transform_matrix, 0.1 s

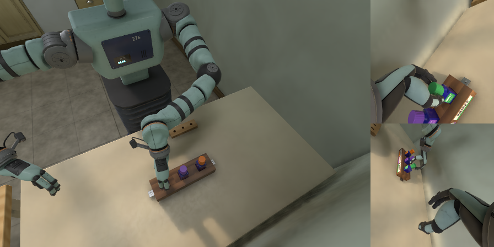R 466 -391 207, 38 -4 -92, 66 71 24, 45, tips 13 10 105, 21 67 105, 5 68 105. L 562 -84 106, -1 0 -100, -98 19 1, 33, tips 13 -17 104, 20 -62 105, 5 -62 105. Base. Camera 750 -101 724, -48 26 -83, 46 89 1
right matrix: -0.646 0.661 0.382 0.466 0.702 0.711 -0.041 -0.391 -0.298 0.242 -0.923 0.207; gripper: 0.045; thumb: 0.013 0.010 0.105; index: 0.021 0.067 0.105; middle: 0.005 0.068 0.105
left matrix: -0.194 -0.981 -0.007 0.562 -0.981 0.194 -0.003 -0.084 0.004 0.007 -1.000 0.106; gripper: 0.033; thumb: 0.013 -0.017 0.104; index: 0.020 -0.062 0.105; middle: 0.005 -0.062 0.105
base: 0.000 0.000 0.000

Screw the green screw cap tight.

right matrix: -0.646 0.660 0.382 0.466 0.702 0.711 -0.042 -0.390 -0.299 0.241 -0.923 0.207; thumb: 0.012 0.011 0.105; index: 0.020 0.067 0.106
left matrix: 0.290 -0.957 -0.006 0.563 -0.957 -0.290 -0.005 -0.085 0.003 0.007 -1.000 0.106; gripper: 0.024; thumb: 0.013 -0.023 0.104; index: 0.020 -0.057 0.105; middle: 0.005 -0.058 0.105
